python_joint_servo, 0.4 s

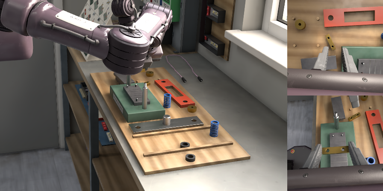R joints 73 36 -79 99 -57 8 -121, 476 40 161, -2 66 -75, 100 2 0, 56. L joints 83 49 -89 104 -74 -20 -43, 538 197 129, 33 -2 -94, -7 -100 0, 28. Torso joints 764. Base. Camera 60 -1318 698, 28 87 -41, 95 -30 3
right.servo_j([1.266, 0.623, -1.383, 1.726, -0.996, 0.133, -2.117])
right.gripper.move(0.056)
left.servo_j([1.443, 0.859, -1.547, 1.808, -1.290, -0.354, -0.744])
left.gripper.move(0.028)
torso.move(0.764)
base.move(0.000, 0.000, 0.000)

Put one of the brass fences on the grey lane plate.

right.servo_j([1.207, 0.419, -1.451, 1.556, -0.899, 0.037, -2.141])
right.gripper.move(0.046)
left.servo_j([1.517, 0.831, -1.654, 1.742, -1.310, -0.355, -0.451])
